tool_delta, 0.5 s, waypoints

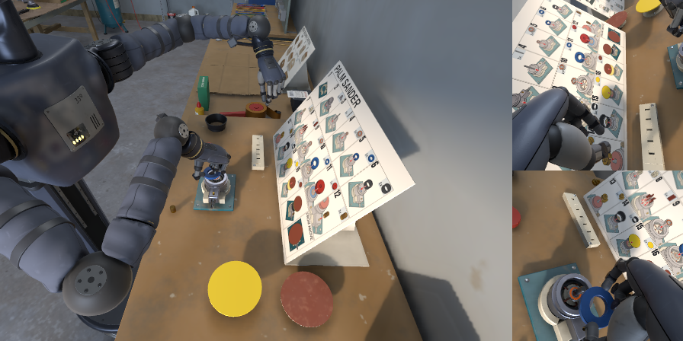R -97 546 531, -3 100 -2, 79 3 61, 29, tips 17 17 107, 16 78 108, 6 45 63, -10 43 56, -22 42 51. L 61 442 795, 0 100 0, -47 0 88, 2, tips 15 -35 124, 16 -60 126, 6 -43 74, -10 -41 66, -21 -39 60. Base. Camera 656, 4 70 71, 100 -6 0

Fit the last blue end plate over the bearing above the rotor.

R521524510499500500485t500505498i500494500m500499500r500500500l500500500 L500500500500500500501t500499500i500500500m500500500r500500500l500500500 B500500500
